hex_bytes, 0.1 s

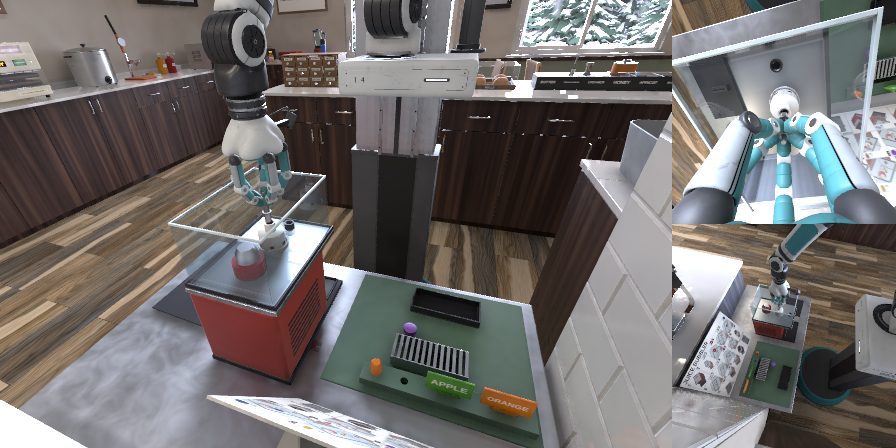R -145 260 522, 0 100 3, 6 3 -100, 7, tips 0 -12 144, 11 -4 144, 7 9 144, -7 9 144, -11 -4 144. Base. Camera 576, -2 53 85, 100 4 0

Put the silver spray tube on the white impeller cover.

8007FF81B800800800FFF800800800800800800800800800800800800800800800800800800
